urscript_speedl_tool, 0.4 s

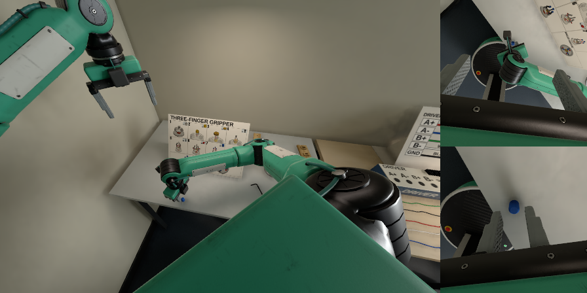R -180 655 295, -2 100 0, 41 1 91, 30. L -255 236 379, 0 100 0, 82 0 57, 110. Base. Camera 705, 0 73 68, 100 0 0

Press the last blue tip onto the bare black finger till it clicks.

speedl(in_tool([-0.008, 0.000, 0.048, 0.00, -0.01, 0.00]), a=5) # right
rq_move(186) # right
speedl(in_tool([0.000, 0.000, 0.000, 0.00, 0.00, 0.00]), a=5) # left
rq_move(0) # left
set_base([0.000, 0.000, 0.000])
